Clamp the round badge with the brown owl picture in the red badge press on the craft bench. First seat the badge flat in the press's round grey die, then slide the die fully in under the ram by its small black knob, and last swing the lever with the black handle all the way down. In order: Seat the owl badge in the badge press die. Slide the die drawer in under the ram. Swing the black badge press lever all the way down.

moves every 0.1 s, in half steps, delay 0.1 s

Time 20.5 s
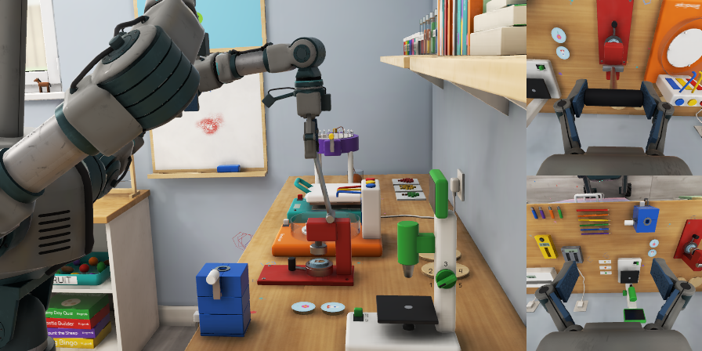C511 R466520492499600500516500599096e464502421 L526551584501600500517500599084e450509610

L497496497499500498510
L487492499
L472488501
L451478504
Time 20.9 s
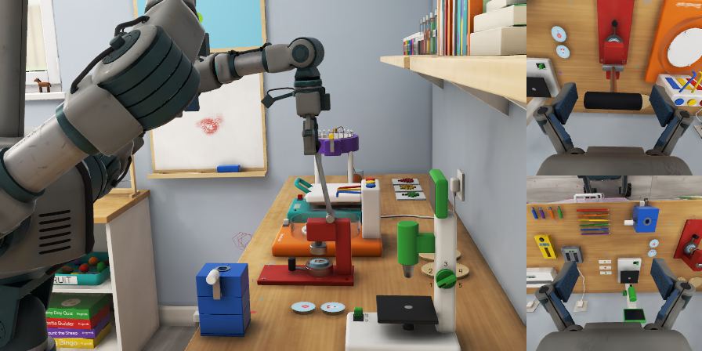C511 R466520492499600500516500599096e464502421 L525550585502600500517500599096e448510612

L436466509
L432458510
L438456508
L454462505
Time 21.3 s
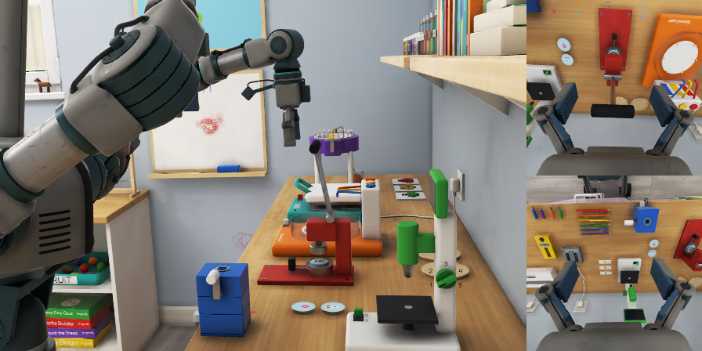C511 R466520492499600500516500599096e464502421 L512544587503600500517500599096e439513618

L470472502e486492502
L482486499e492490497
L492492497
hold
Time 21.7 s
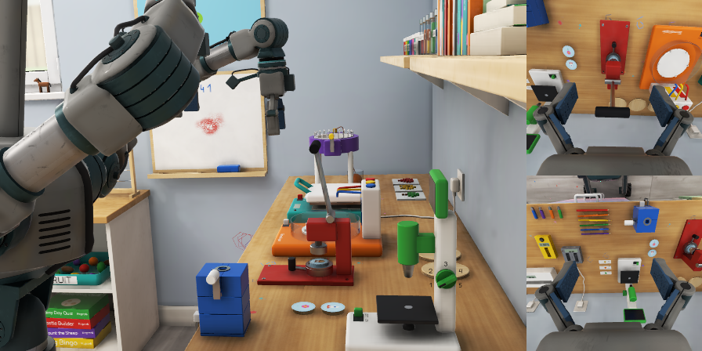C511 R466520492499600500516500599096e464503421 L507539587502600500517500599096e436512618

hold
hold
hold
hold
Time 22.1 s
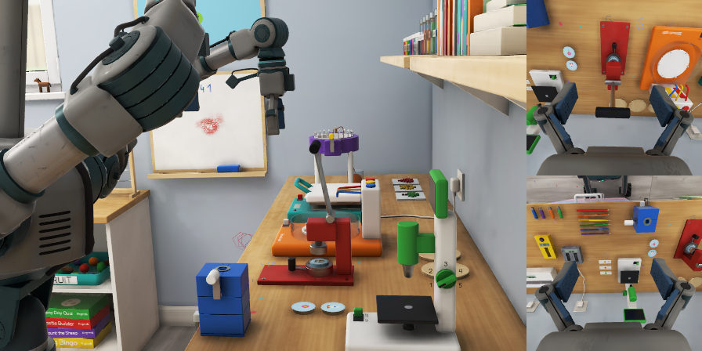C511 R466520492499600500516500599096e464503421 L507539587502600500517500599096e437512618

hold
hold
hold
hold
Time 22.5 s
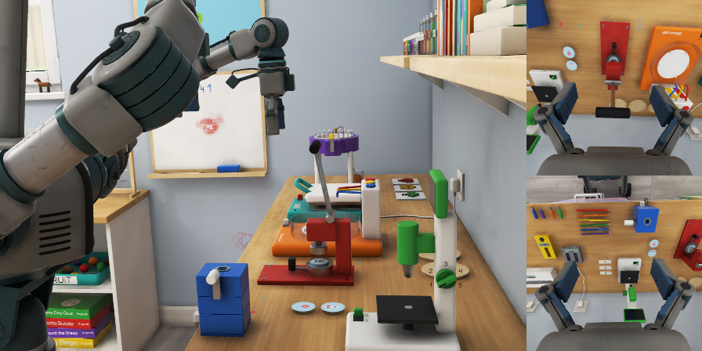C511 R466520492499600500516500599096e464503421 L507539587502600500517500599096e437512618

hold
hold
hold
hold
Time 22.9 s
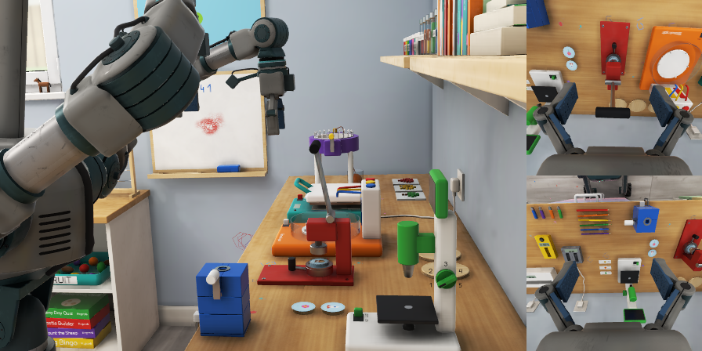C511 R466520492499600500516500599096e464503421 L507539587502600500517500599096e437512618

done
